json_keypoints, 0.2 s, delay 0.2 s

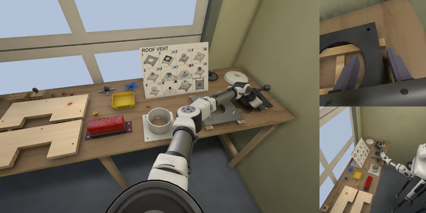R 751 -631 32, 5 -79 -61, -100 -6 0, 48. Base. Camera 249 -7 606, 68 -6 -73, -9 -100 0
{"arm": {"points": [745.6, -536.6, 105.6, 785.2, -629.3, 32.2, 717.4, -633.2, 32.1]}, "base": [0.0, 0.0, 0.000]}

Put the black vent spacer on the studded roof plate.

{"arm": {"points": [745.1, -536.6, 105.7, 765.8, -630.3, 32.2, 735.7, -632.1, 32.1]}}
